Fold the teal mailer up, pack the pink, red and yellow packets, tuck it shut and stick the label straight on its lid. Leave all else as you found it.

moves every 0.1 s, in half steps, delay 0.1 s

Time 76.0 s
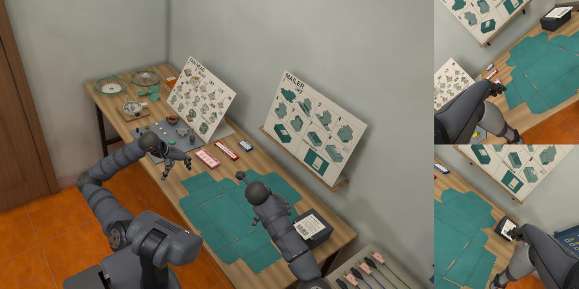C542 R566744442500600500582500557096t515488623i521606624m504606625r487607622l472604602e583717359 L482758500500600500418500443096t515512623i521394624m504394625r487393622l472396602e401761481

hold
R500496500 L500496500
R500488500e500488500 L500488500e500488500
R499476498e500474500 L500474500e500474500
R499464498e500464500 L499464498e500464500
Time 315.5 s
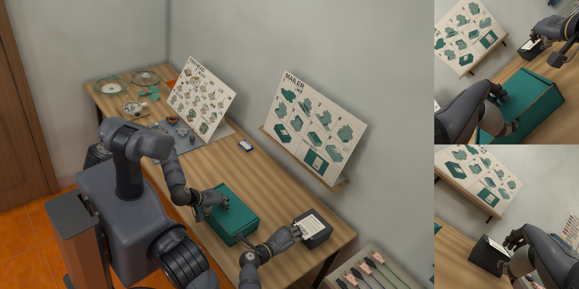C542 R596780448567558547547418533032t515524625i521570626m504570625r488570621l472572609e546765337 L526775471525596513414528457047t515485624i521424625m504423625r488428622l473426610e457732529

L491490536497526507500
L495496518498514504500
L500500503
L502500499
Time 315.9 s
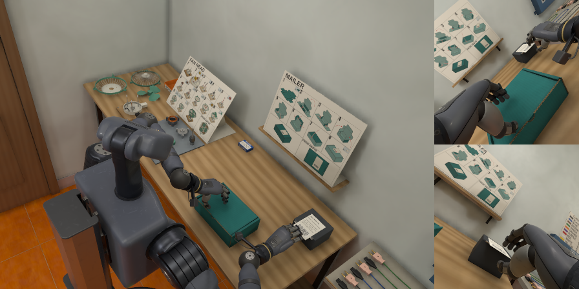C542 R595779448567558547547418533032t515524625i521570626m504570625r488570621l472572609e546765337 L524774476523597508408524470051t515486624i521421625m504420626r488420622l473418610e448727534

hold
hold
L494496516500512503500
R500498500 L490494531497524507500
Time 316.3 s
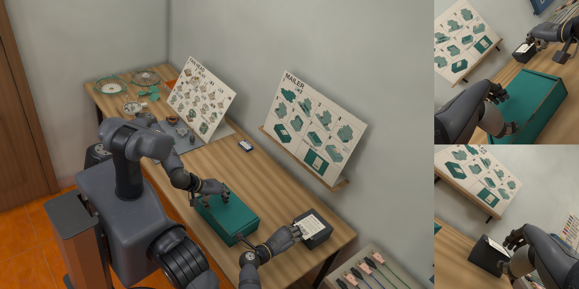C542 R596779448567558547547418533032t515524625i521570626m504570625r488570621l472572609e546765337 L524773477522597507406523473051t515486624i521421625m504420626r488420622l473418610e446726535

L488492538497528507500
L486490536497530507500
L488492538496532508500
L490492541496532508500
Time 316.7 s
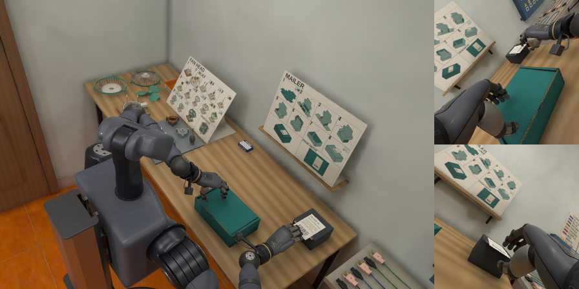C542 R596779448567558547547418533032t515524625i521570626m504570625r488570621l472572609e546765337 L522772484518598501402518492051t515486624i521421625m504420626r488420622l473418610e431717539

L491492543496532508500
L490492541496534508500e465448503
L490492541497534510500
L491492543497534510500
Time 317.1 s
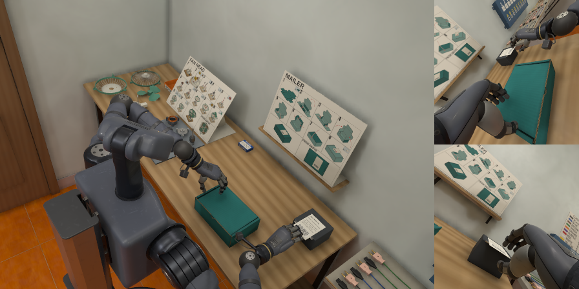C542 R596779448567558547547418533032t515524625i521570626m504570625r488570621l472572609e546765337 L519770493511599495402512516051t515486624i521421625m504420626r488420622l473418610e422706540

L493492542496532508500
L493492539497530507500
L494494523498520504500
hold
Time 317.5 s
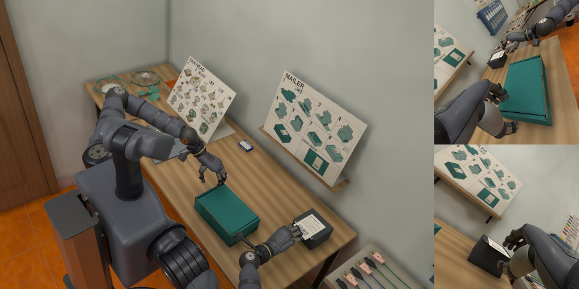C542 R596779448567558547547418533032t515524625i521570626m504570625r488570621l472572609e546765337 L517769501504599491408507538051t515486624i521421625m504420626r488420622l473418610e420703539

hold
hold
hold
hold
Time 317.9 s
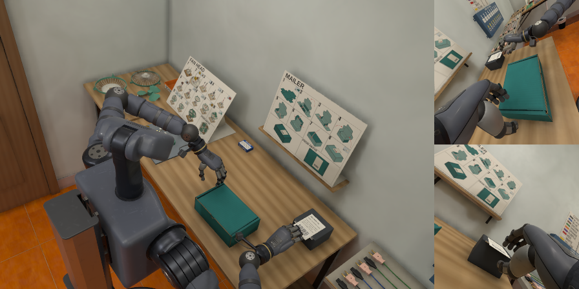C542 R596779448567558547547418533032t515524625i521570626m504570625r488570621l472572609e546765337 L517768501504599491408507539051t515486624i521421625m504420626r488420622l473418610e420703539

L496500498e502492499
L495500496
hold
hold
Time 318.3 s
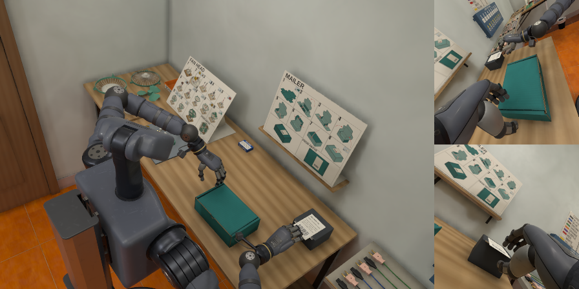C542 R596779448567558547547418533032t515524625i521570626m504570625r488570621l472572609e546766337 L517768501504599491408507539051t515486624i521421625m504420626r488420622l473418610e420702539

hold
R511506509 Lt500492500i500507500m500507500r500507500l499505500
R525512519 Lt500487500i500512500m500512500r500512500l499510500
R533510523 Lt500487500i500512500m500512500r500512500l500510500
R534504525 Lt500496499i500502499m500501499r500506500l500507500
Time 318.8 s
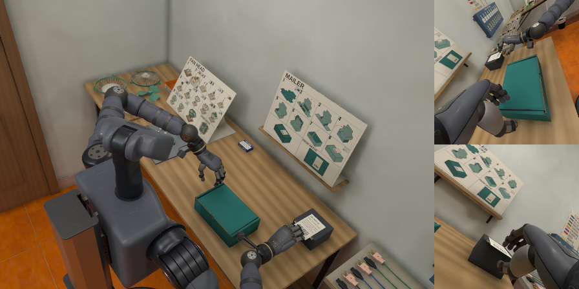C542 R599781451567558547547418533032t515524625i521570626m504570625r488570621l472572609e547767340 L517768501504599491408507539034t515477625i521429626m504429626r488428622l472425610e420702539

R533502523 Lt501484496i500509498m500505499r500505500l500506500
R532500521 Lt500499500i500501500m500501500
R519500513 Lt501487497i500509499m500506499
Lt499505502i500499501m500502500
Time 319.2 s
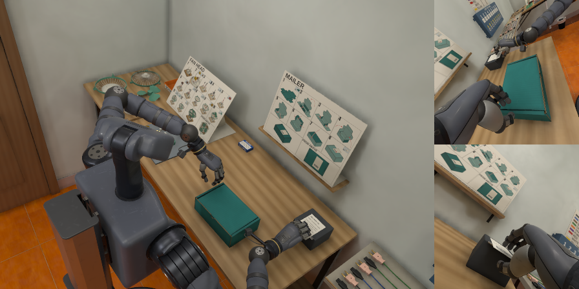C542 R607781456567558547547418533032t515524625i521570626m504570625r488570621l472572609e548768345 L517769501504599491408507539018t516468623i521436625m504433625r488435622l472433610e420702539

R500498500 Lt500493498i500504499m500503499
Lt501483494i500509497m500506498
Rt500505500i500495500m500496500r500497500l500496500 Lt500504501i500498500m500500501
Rt500506500i500494500r500496500l500495500 Li500495502
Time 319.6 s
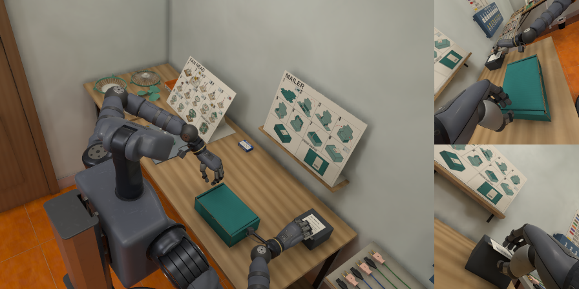C542 R607781456567558547547418533030t515524625i521569626m504570625r488570621l472572609e548768345 L517768501504599491408507539001t516456620i521443623m504438624r488435622l472433610e420702539

Rt500506500i500494500m500496500l500495500
Rt500505500i500494500m500496500r500496500l500494500
Rt500505500i500494500m500496501r500496500l500494500
Rt500505500i500494500m500496501r500496500l500494500
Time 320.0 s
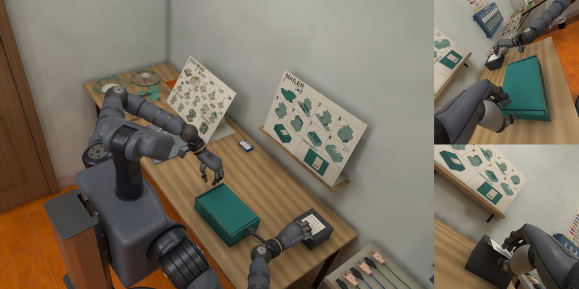C542 R607781456567558547547418533018t515531625i521562626m504565625r488565621l472565610e548768345 L517768501504599491408507539020t515470624i521435626m504435626r488435622l472433610e420702539

Rt500505500i500494500m500495500r500496500l500494500
Rt500505500i500494500m500494500r500496500l500494500
Rt500505500i500493500m500494500r500496500l500494500
Rt500506499i500498499m500494499r500496500l500494500
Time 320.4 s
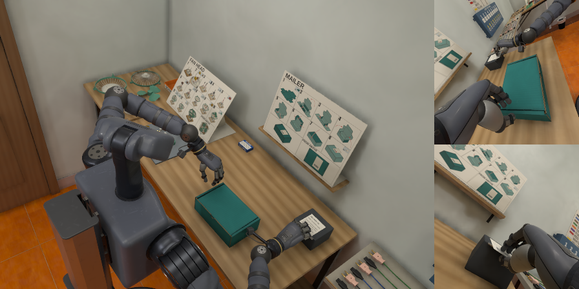C542 R607781456567558547547418533007t515536625i521556626m504559626r488560621l472558610e548768345 L517768501504599491408507539020t515470624i521435626m504435626r488435622l472433610e420702539

Rt500507499i500499498m500494499r500496500
R500502500500502500500t500503499i500495498m500499499r500494500l500495500
Rt502518493i499484494m500495497r500490500l501495500
Rt504531485i498476491m500491495
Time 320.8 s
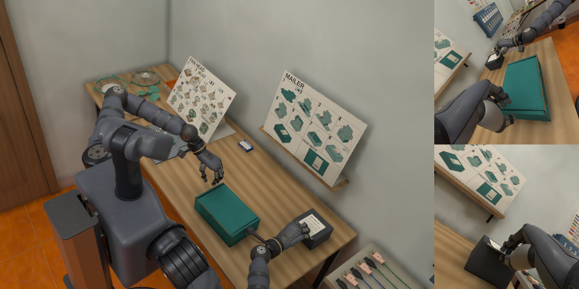C542 R606780455568557546547418532001t515540624i521555626m504556625r487553622l472551610e548768346 L517769501504599491408507539020t515470624i521435626m504435626r488435622l472433610e420702539

Rt506540476i497471486m501487493r501494497
Rm501489495r502491496
R500508500i497472486
Rt505536478r501493496
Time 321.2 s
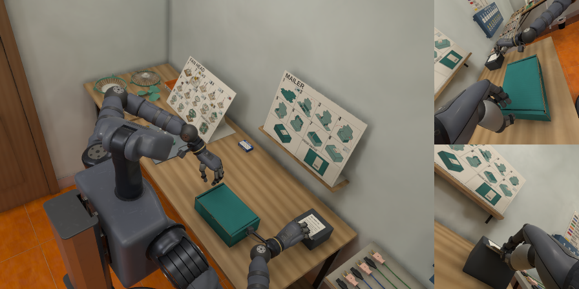C542 R607780455568556546547417532000t515542623i521553626m505553624r487552622l473549610e548768346 L517768501504599491408507539020t515470624i521435626m504435626r488435622l472433610e420702539

R497508500r501492496
hold
hold
R497506500
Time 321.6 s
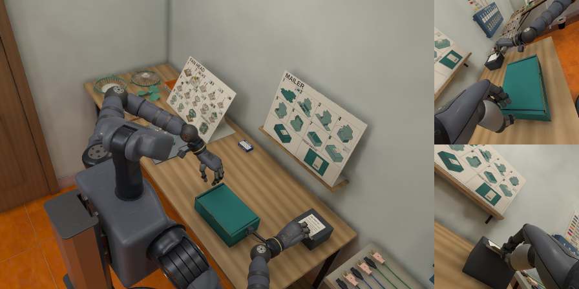C542 R607780456568556546546417532000t515542623i521553626m505553624r487552622l473549610e548768346 L517769501504599491408507539020t515470624i521435626m504435626r488435622l472433610e420702539

hold
R496506498
R496502498e505492497
R496486498
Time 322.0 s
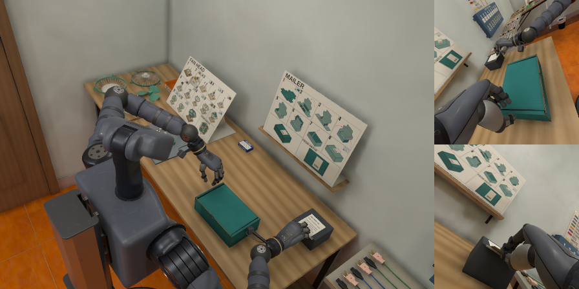C542 R607779456568557546547418532000t515542623i521552626m505553624r487552622l473549610e549767345 L517768501504599491408507539020t515470624i521435626m504435626r488435622l472433610e420702539

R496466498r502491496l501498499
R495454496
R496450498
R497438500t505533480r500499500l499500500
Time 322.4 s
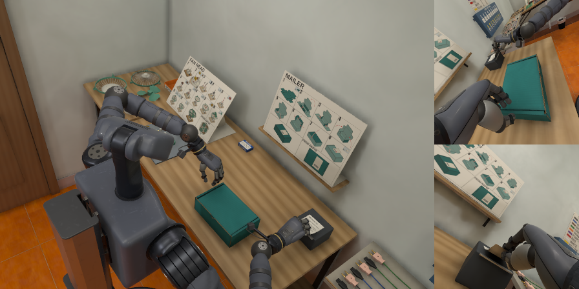C542 R606769455568557546548418532000t514544623i521552626m505555625r488543618l474547609e551764344 L517768501504599491408507539020t515470624i521435626m504435626r488435622l472433610e420702539

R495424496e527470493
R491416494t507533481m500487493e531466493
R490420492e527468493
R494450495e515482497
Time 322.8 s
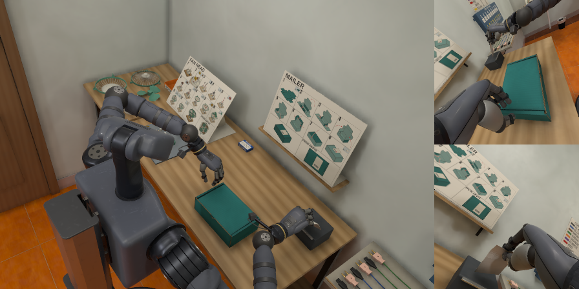C542 R604752454568557546547418532000t509545622i521548625m504556626r488544619l473547609e557758343 L517768501504599491408507539020t515470624i521435626m504435626r488435622l472433610e420702539

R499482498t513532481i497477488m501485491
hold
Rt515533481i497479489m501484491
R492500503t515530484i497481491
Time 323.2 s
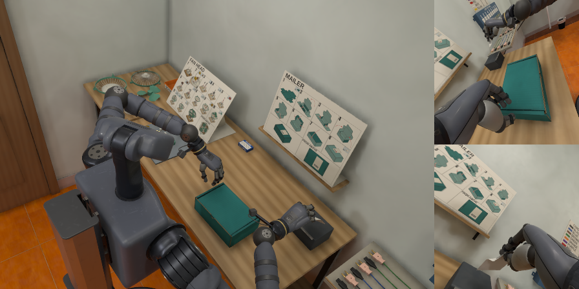C542 R604752454568557546548418532000t507545621i521545624m502557626r488544619l473547609e558757343 L517769501504599491408507539020t515470624i521435626m504435626r488435622l472433610e420702539

R458500513504502502500t516523490i498489495m503486493r500501501
R420500525509506506500t517522490i499494497r500501501 L500500500
R401500530510508508500t514521489i500501500m505485492r500501501
R399498530510510508500t512521488i499499499m502482490e462556564
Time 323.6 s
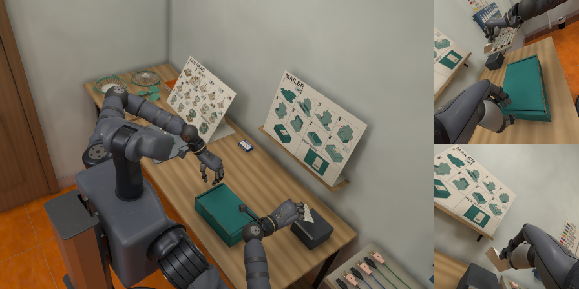C542 R590752458567557547551418526000t511550621i520538621m505557626r488544620l473547609e553766351 L517768501504599491408507539020t515470624i521435626m504435626r488435622l472433610e420702539

R399502530510510508500t513525485i499497498m500480488e456554570
R401504530509508506500t513528482m499478487r500499500e447554571
R401504530511508505500i500501501e440550571
R401504530512508506500t513529481i500501501m501478487e436544572
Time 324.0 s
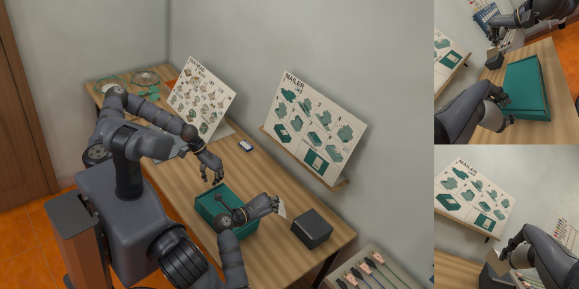C542 R568752465568557547557419516000t511550621i519535619m504557626r488543619l473547609e542777366 L517769501504599491408507539020t515470624i521435626m504435626r488435622l472433610e420702539

R399508530510508508500r500499500e432538570
R403508529510508508500
R426510523506506505500
R448516517505504504500t515529482i500503502m502476486
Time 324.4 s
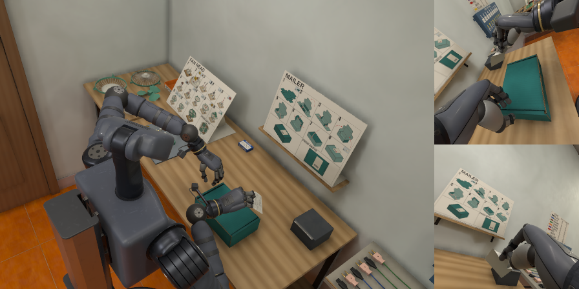C542 R547754471568557547562421507000t511550621i520535619m504557626r488542619l473547609e527784380 L517768501504599491408507539020t515470624i521435626m504435626r488435622l472433610e420702539

R459518512505502504500
R459518512505502504500
R459516512504504502500
R462514512504504502500t516528482m503476485e475504517
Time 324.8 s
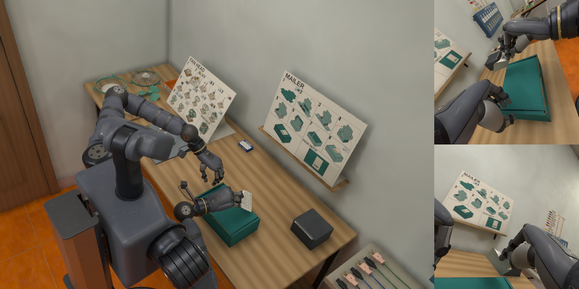C542 R539757473568557547563422503000t511550621i519535619m503557626r488542619l473547609e520786383 L517768501504599491408507539020t515470624i521435626m504435626r488435622l472433610e420702539

R476510507
Rt516528481i501505502m503476484
hold
Rm503475483
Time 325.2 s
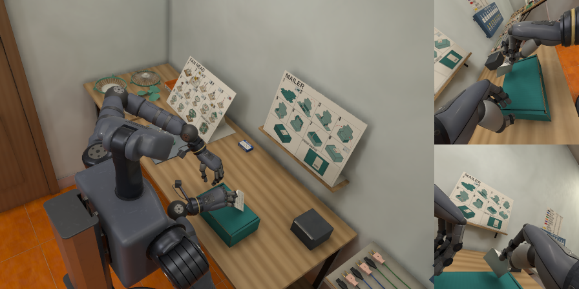C542 R536759474568557547564423501000t511550621i519535619m503557626r488542619l473547609e518786385 L517769501504599491408507539020t515470624i521435626m504435626r488435622l472433610e420702539

R500498500498498501500
R499494498491488494500
R498492497485478489500
R499494496482474485500
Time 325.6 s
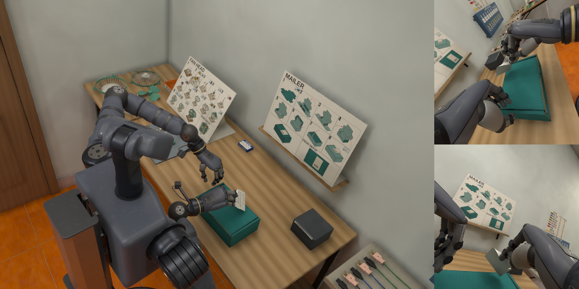C542 R536758474566557549560421511000t511551621i519535619m503557625r488542619l473547609e521786382 L517769501504599491408507539020t515470624i521435626m504435626r488435622l472433610e420702539

R499498496482472485500
R498502497482472485500t517528481m503475484
R498502497481472487500e552482466
R497504495481472487500
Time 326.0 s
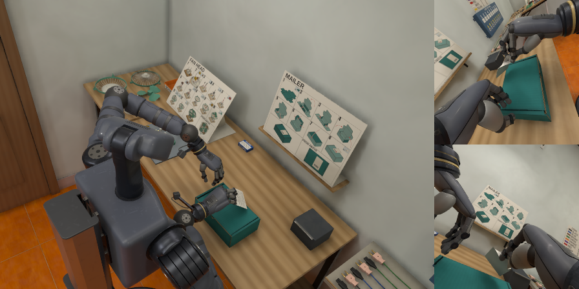C542 R535758474560558555544418537000t511551621i519535619m504557626r488542619l473547609e531783374 L517769501504599491408507539020t515470624i521435626m504435626r488435622l472433610e420702539

R497504495482472485500
R498504497482472485500
R499502496482472485500
R499502496481472487500t518529481i501505503
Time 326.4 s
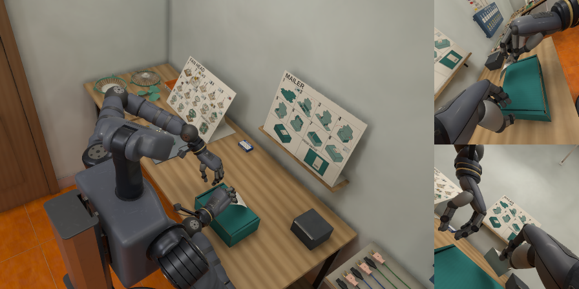C542 R534759473556559559528420553000t511551621i519535619m504557626r488542619l473547609e542777367 L517768501504599491408507539020t515470624i521435626m504435626r488435622l472433610e420702539

R498502497481474487500e551462479
R499502498489484491500
hold
Ri501507504
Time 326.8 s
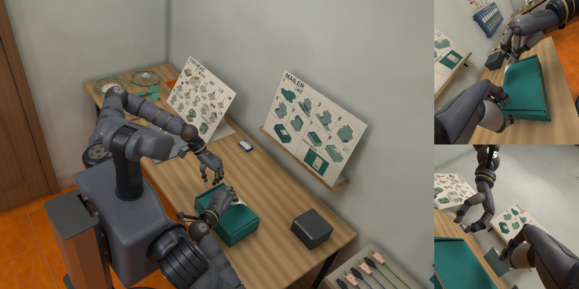C542 R534759473552560560516424563000t512551621i519534619m504557626r488542619l473547609e549772364 L517769501504599491408507539020t515470624i521435626m504435626r488435622l472433610e420702539

hold
R500502500
R500512497
R500520497
